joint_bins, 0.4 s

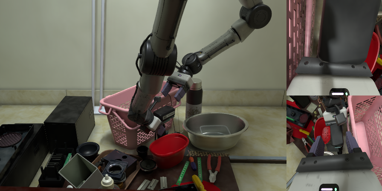R joints -33 21 -19 95 -100 32 -96, 173 -134 260, 36 72 -59, 89 -45 0, 62. L joints 14 -5 -65 28 79 -41 64, 214 -66 119, -30 -56 -78, -88 48 -1, 33. Torso joints 22. Base. Camera -82 942 788, 30 -85 -43, -95 -32 -3

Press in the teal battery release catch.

150 100 142 62 204 156 29 168 128 127 128 126 129 128 127 0 128 128 128 128
